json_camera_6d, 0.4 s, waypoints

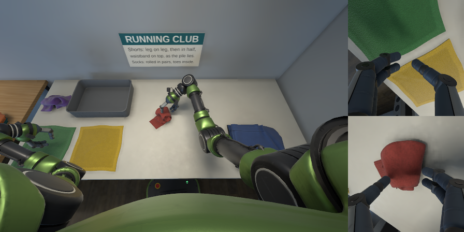R -44 -38 883, -34 60 72, 82 -19 54, 58, tips 0 -38 145, 12 37 147, -12 37 147. L -672 128 717, 0 48 88, 61 -69 38, 20, tips 0 19 145, 12 -18 147, -12 -18 147. Base. Camera 1619, 0 -48 -88
{"right": {"position": [-0.044, -0.038, 0.883], "rotation": [-0.464, -0.775, 0.429, 0.820, -0.192, 0.539], "gripper": 0.058, "thumb": [0.000, -0.038, 0.145], "index": [0.012, 0.037, 0.147], "middle": [-0.012, 0.037, 0.147]}, "left": {"position": [-0.672, 0.128, 0.717], "rotation": [-0.793, -0.536, 0.290, 0.610, -0.694, 0.383], "gripper": 0.020, "thumb": [0.000, 0.019, 0.145], "index": [0.012, -0.018, 0.147], "middle": [-0.012, -0.018, 0.147]}, "base": [0.000, 0.000, 0.000]}

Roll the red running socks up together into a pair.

{"right": {"position": [-0.048, -0.020, 0.909], "rotation": [-0.456, -0.778, 0.432, 0.813, -0.167, 0.558], "gripper": 0.056, "thumb": [0.000, -0.037, 0.145], "index": [0.012, 0.036, 0.147], "middle": [-0.012, 0.035, 0.147]}, "left": {"position": [-0.672, 0.129, 0.717], "rotation": [-0.793, -0.536, 0.290, 0.610, -0.694, 0.383], "gripper": 0.020, "thumb": [0.000, 0.019, 0.145], "index": [0.012, -0.017, 0.147], "middle": [-0.012, -0.018, 0.147]}, "base": [0.000, 0.000, 0.000]}
